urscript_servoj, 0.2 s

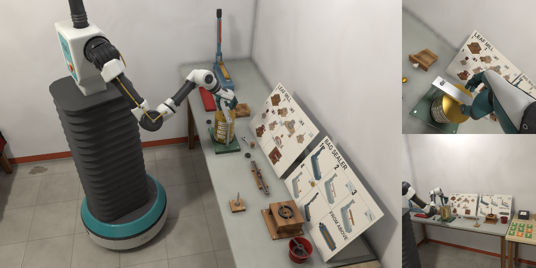R joints 13 32 107 15 -84 29, 492 -417 219, 3 -1 -100, 92 -39 3, 38, tips 15 20 125, 24 73 126, 7 73 125, -10 40 66, -21 38 59. Torso joints 429. Base. Camera -392 -1488 1215, 43 63 -65, 82 -57 0
servoj([0.2343, 0.5587, 1.8699, 0.2630, -1.4650, 0.5100])
rq_move(154)
set_thumb([0.015, 0.020, 0.125])
set_index([0.024, 0.073, 0.126])
set_middle([0.007, 0.073, 0.125])
set_ring([-0.010, 0.040, 0.066])
set_little([-0.021, 0.038, 0.059])
set_torso([0.429])
set_base([0.000, 0.000, 0.0000])

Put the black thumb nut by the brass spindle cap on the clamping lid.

servoj([0.2051, 0.5663, 1.9645, 0.2641, -1.4369, 0.4968])
rq_move(153)
set_thumb([0.015, 0.020, 0.124])
set_index([0.024, 0.074, 0.126])
set_middle([0.007, 0.074, 0.125])
set_little([-0.021, 0.039, 0.059])
set_base([0.000, 0.000, -0.0001])
